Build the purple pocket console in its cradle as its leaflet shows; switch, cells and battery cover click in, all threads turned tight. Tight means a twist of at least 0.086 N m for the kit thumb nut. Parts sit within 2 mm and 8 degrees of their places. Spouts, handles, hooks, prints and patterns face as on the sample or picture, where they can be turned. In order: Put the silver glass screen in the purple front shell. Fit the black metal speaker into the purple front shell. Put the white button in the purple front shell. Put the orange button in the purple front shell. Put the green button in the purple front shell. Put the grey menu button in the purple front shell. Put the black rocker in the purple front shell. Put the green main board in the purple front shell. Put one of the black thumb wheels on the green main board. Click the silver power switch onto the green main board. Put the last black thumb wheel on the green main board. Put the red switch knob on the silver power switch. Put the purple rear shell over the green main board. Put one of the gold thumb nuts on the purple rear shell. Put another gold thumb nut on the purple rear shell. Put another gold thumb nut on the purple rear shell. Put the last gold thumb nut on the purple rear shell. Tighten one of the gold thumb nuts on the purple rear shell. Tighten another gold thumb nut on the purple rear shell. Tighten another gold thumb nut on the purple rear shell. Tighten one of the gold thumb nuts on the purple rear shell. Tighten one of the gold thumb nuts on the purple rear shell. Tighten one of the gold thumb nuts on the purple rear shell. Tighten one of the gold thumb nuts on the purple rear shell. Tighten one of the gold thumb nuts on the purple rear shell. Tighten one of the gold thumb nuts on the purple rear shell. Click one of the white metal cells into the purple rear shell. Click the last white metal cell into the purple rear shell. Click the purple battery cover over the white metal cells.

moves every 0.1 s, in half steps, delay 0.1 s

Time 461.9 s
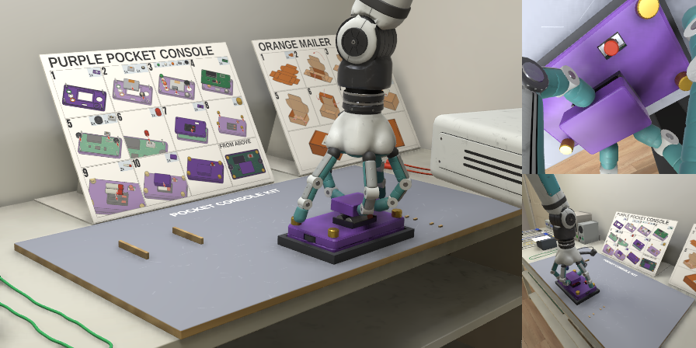C514 R538589550500600500570500428046t500467633i593469643m518524633r482524633l407470643e580437523

R503516501
R502514499
R502510499
R502506499
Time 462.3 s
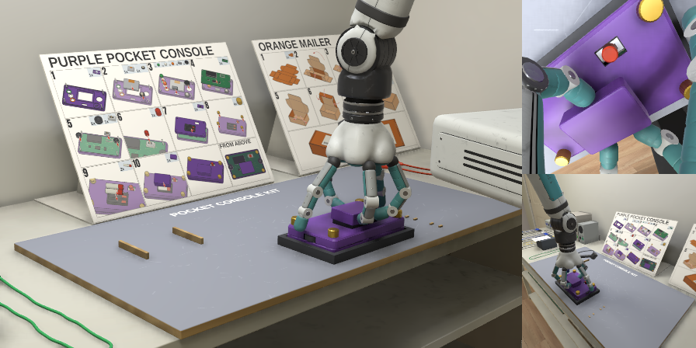C514 R539592550500600500570500428046t500467633i593469643m518524633r482524633l407470643e577439525

hold
hold
Rt500503499m500498499r500497499
Rt500501500m500499500r500499500
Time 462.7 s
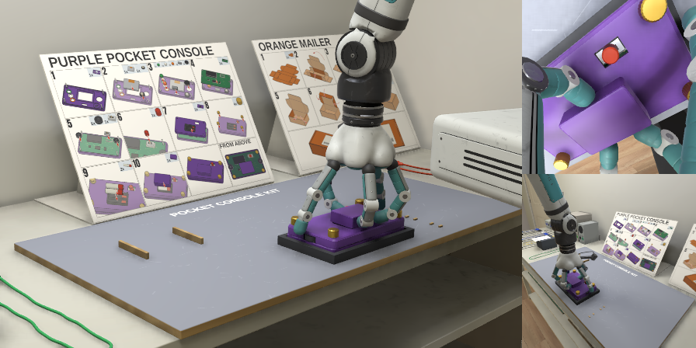C514 R539593550500600500570500428046t500467633i593469643m518524633r482524632l406470643e576439525

Rt500500501m500501500r500501500
Rt500499500m501501500
Rm501501500r499501500
Rt500500501m501501500r499501500
Rt500498503m502502501r498502502
hold
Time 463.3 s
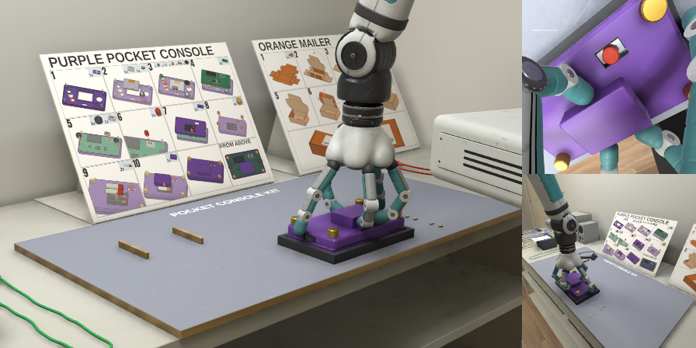C514 R539593550500600500570500428051t500465636i593469643m519527634r481526633l406470643e576439525

Ri501500499l499500499
Rt500501500i508497495m501502502r499501502l492497495
Rt500501499m501501502r499501501
R502492499
R502486499i506498496l494498496
R503478501i507498495l492498494
